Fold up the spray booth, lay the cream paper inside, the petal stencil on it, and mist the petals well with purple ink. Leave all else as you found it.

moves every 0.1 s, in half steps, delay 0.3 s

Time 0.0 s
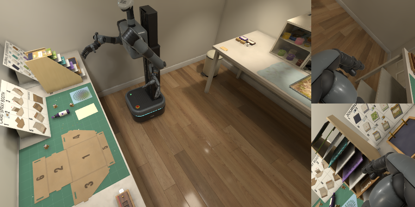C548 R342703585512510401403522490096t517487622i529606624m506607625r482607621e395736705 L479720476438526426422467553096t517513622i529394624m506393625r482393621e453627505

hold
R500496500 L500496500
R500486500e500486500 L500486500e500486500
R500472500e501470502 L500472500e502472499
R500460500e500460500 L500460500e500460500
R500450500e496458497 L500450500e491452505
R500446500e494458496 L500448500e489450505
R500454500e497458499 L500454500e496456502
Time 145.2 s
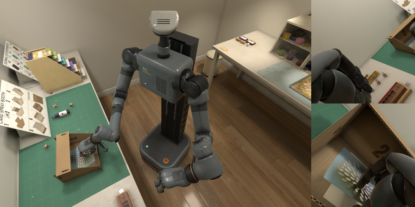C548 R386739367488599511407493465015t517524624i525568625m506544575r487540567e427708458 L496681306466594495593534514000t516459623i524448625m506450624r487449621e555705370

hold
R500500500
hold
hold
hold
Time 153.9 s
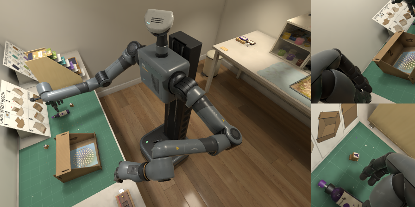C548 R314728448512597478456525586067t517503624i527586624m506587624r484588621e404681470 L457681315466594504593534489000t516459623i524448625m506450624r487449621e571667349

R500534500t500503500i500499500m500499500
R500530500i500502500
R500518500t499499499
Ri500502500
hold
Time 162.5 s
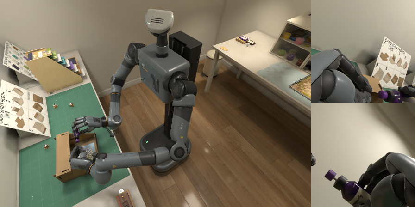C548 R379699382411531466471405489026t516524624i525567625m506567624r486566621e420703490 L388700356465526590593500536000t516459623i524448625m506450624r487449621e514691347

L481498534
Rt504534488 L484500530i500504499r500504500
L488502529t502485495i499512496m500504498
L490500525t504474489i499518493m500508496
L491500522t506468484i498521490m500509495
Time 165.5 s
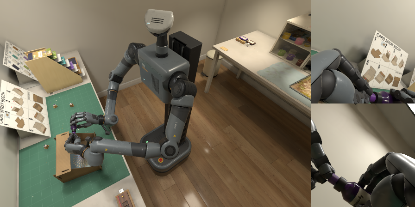C548 R371700393407511466490401496027t516523623i525566624m506567625r486566621e416700496 L377700373465526590593500536000t514459623i524452624m506451624r487453621e506691349

R496500484493498513500 L488504504
L484504522
L486502530
L491502527
L493502521
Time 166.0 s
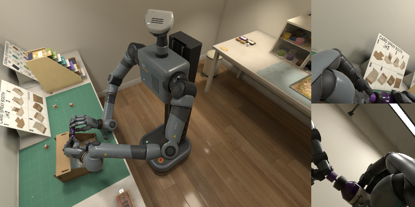C548 R370701389406499465501400500027t517523623i525566624m506566624r486566621e416700490 L376700369465526590593500536000t513459623i524452624m506451624r487453621e505690349

R509496487 L496502515
R512494480497498504500 L510500493
R517494471496498506500 L523496470
R520492463497498508500 L525496461
R520490459496498509500 L518496464
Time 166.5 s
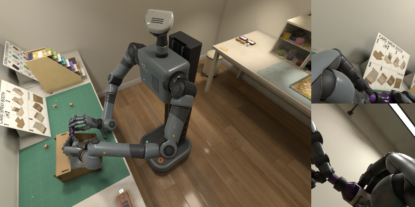C548 R370700389406498466502400500027t516523623i525566624m506566624r486566621e416700489 L376700369465526590593500536000t514459623i524452624m506451624r487453621e505690349

R513492473 L503498492
L489502519
L486504530
R504496496 L488502526
L493502521
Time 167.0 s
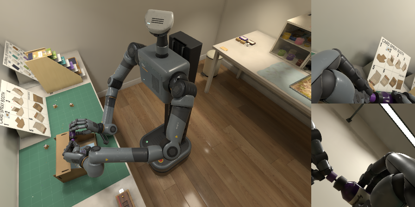C548 R373699382406493466507400502027t517523623i525566624m506566624r486566621e417700482 L379698363465526590593500536000t514459623i524452624m506451624r487453621e506690348

L498502514
R514496479499496498500 L510502493
R516498474500496496500 L520502472
L518504478
hold
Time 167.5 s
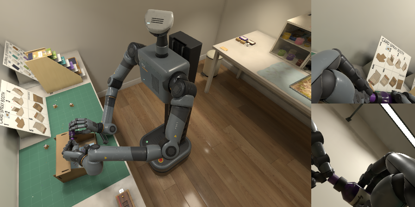C548 R373699382406493466507400502027t516523623i525566624m506566624r486566621e417700482 L379699362465526590593500536000t514459623i524452624m506451623r487453621e506690348

R503496496
hold
R502496495 L501504502
R508498480500498496500 L508506485
R514500466503498492500 L512510474e504492494
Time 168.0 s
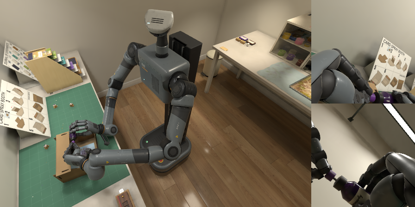C548 R374700380406495465505400501027t517523623i525566624m506566624r486565621e418700480 L381699359465526590593500536000t514459623i524452624m506451623r487453621e508690348

R512500474 L503510492e498494496
R507498487 L490506516
L485504528
R504496496497498499500 L487502527
hold
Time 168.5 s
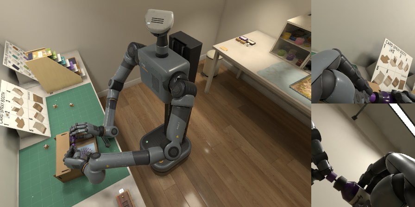C548 R375701375406498465502400499027t517523623i525566624m506566624r486566621e419700477 L382700355465525590593500536000t514459623i524452624m506451623r487453621e508688347

R512496489499498498500 L499502516
R516494487500496496500 L511500499
R520494486502496490500 L523500484
R521494485505498484500 L527502482
R521492485506498481500 L522502491
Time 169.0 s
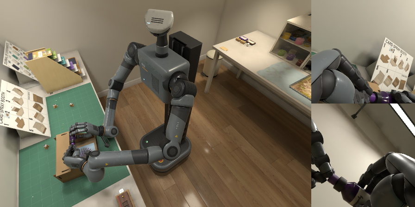C548 R375701376406499466501400499027t516523623i525566624m506566624r486566621e419700477 L381700357465526590593500536000t514459623i524452624m506451623r487453621e507689347

R515492490503498487500 L506502508
L490504525
L486506530
L488504526
L493502521
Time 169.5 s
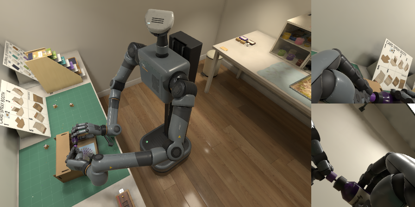C548 R378700374407511466490401495027t517523624i525566624m506566624r486565621e421702478 L385700354465526590593500536000t514459623i524452624m506451623r487453621e510689347

R511494490499498498500 L497502517
R512494494499498494500 L507500505
R513494498501496488500 L518500495
R511494508505498484500e499504521 L518502504
R510494515506498481500 L511504521
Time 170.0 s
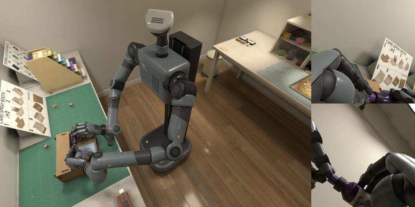C548 R378700374407513466488401495027t516523623i525566624m506566624r486566621e422702479 L384700355465526590593500536000t514459623i524452624m506451623r487453621e510689347

R505494511503498487500 L497504530
R504494503499500494500 L487504531
R503496496499500498500 L485504528
L489504523
hold
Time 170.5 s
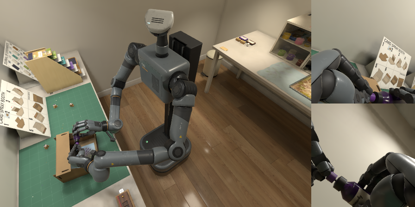C548 R380700377409525467477403491027t517523624i525566624m506566624r486565621e422704484 L386700358465526590593500536000t514459623i524452624m506451623r487453621e512690347

R510496493
R504496500496496502500 L501500511
R499498507496496504500 L504500504
R489498519494498510500 L494502514
R484498526495500512500 L482502531
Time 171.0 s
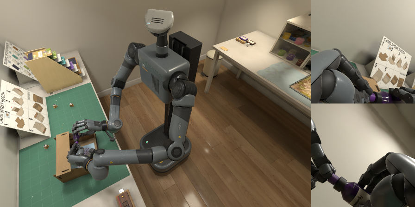C548 R379700378409524467478403491027t516523624i525566624m506566624r486566621e421703485 L385700359465526590593500536000t514459623i524452624m506451623r487453621e512690347

R488498520495500507500 L479504538e487498502
L482504536
R501496497498498501500 L487504527
R505496493 L491504522
Rm500491497r500495498 L493502521
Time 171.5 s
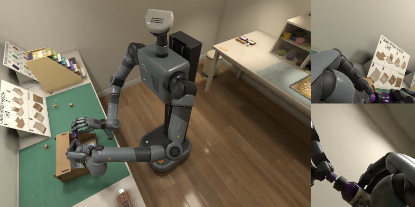C548 R376700384407517466484401494027t517523624i525566624m506566624r486565621e419702489 L382700364465526590593500536000t514458623i524452624m506451623r487453621e510690347

L496502518
R508496489497498504500 L504500500
R505496488495498507500r499496499 L511500486
R501498488493498513500 L505502484
R495500491494498514500 L496504496
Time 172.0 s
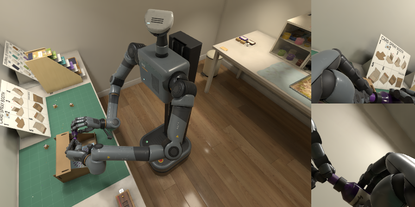C548 R375700384407516466485401494027t516523623i525566624m506566624r486565621e419702489 L381700364465526590593500536000t514458623i524452624m506451623r487453621e509690348

R496498496496498509500 L487504513
L483504529
L488504529
L490502525
hold
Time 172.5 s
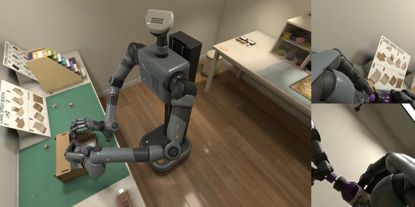C548 R374701383406507465494400496027t517523624i525566624m506566624r486566621e418701486 L380700363465526590593500536000t514458623i524452624m506451624r487453621e508690348

R508496489 L496504515
L507502501
L513500482
L501502457
L484504441
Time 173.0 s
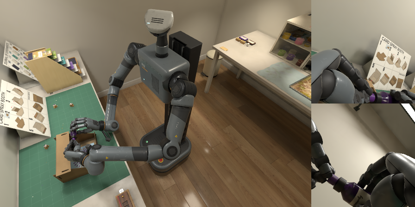C548 R374701383406507466494400497027t516523623i525566624m506566625r486566621e418701487 L379700364465526590593500536000t514458623i524452624m506451623r487453621e507690348

L484504454t505484494i499509496m500504498r500498500
L492500484t505484494i499507496r500496500
Lt505483494
Lt506474488i499513493m500507496
Lt506473486i499515492m500509495
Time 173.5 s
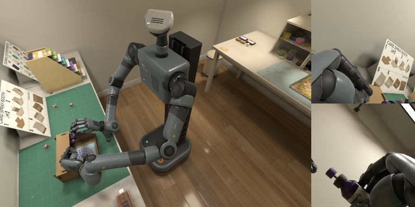C548 R374700382407507465494400497026t520524624i525567624m506566624r486564620e418701486 L378700354466526590593500536000t514457622i524452624m506450624r487451621e502688348

Rt502534488i499481494r499498499 Lm500509495
Lt507474486i499516492
R500500500499500498500 L504500503t505480489i499512494m500507496
R511496495504500489500 L516498510t504488494i499507497m500505498
R523494488509500478500 L531496518t502496497i500503499m500502499
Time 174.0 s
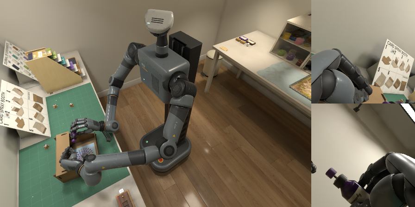C548 R375700382407507465494400497026t519524624i525567624m506566625r486564620e418701486 L378700354465526590593500536000t514454622i524451624m506448625r487449621e503688348

R529492486512500470500 L540494522t501503500i500498500m500500501e551506490
R529494486512500470500 L541494524i500499500
R518496491508500480500 L520498526t501501500i500499501
L495502530t501497499i500501500m500501499
L483502529t503490497i499510497m500505498r500504500
